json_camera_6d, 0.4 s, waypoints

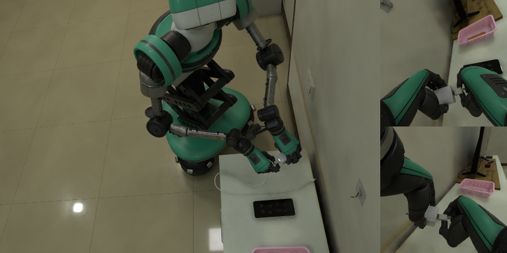R 362 157 1351, 80 22 56, 22 76 -61, 0, tips 17 41 105, 20 49 107, 6 46 62, -10 43 56, -22 42 51. L 383 123 1324, 24 50 84, -55 -64 54, 35, tips 5 -22 123, 22 -70 125, 4 -73 125, -12 -77 122, -27 -66 109. Camera 1410, -19 -54 -82
{"right": {"position": [0.362, 0.157, 1.351], "rotation": [0.559, -0.613, -0.559, 0.224, 0.760, -0.610], "gripper": 0.000, "thumb": [0.017, 0.041, 0.105], "index": [0.020, 0.049, 0.107], "middle": [0.006, 0.046, 0.062], "ring": [-0.010, 0.043, 0.056], "little": [-0.022, 0.042, 0.051]}, "left": {"position": [0.383, 0.123, 1.324], "rotation": [-0.799, 0.588, -0.124, -0.553, -0.638, 0.535], "gripper": 0.035, "thumb": [0.005, -0.022, 0.123], "index": [0.022, -0.070, 0.125], "middle": [0.004, -0.073, 0.125], "ring": [-0.012, -0.077, 0.122], "little": [-0.027, -0.066, 0.109]}}

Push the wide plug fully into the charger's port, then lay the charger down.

{"right": {"position": [0.355, 0.161, 1.353], "rotation": [0.558, -0.620, -0.552, 0.238, 0.757, -0.609], "gripper": 0.008, "thumb": [0.017, 0.029, 0.108], "index": [0.018, 0.063, 0.107], "middle": [0.006, 0.044, 0.073], "ring": [-0.010, 0.040, 0.066], "little": [-0.022, 0.039, 0.057]}, "left": {"position": [0.376, 0.126, 1.327], "rotation": [-0.804, 0.582, -0.123, -0.549, -0.644, 0.533], "gripper": 0.020, "thumb": [0.019, -0.067, 0.102], "index": [0.020, -0.044, 0.117], "middle": [0.005, -0.059, 0.121], "ring": [-0.012, -0.068, 0.120], "little": [-0.027, -0.065, 0.109]}}
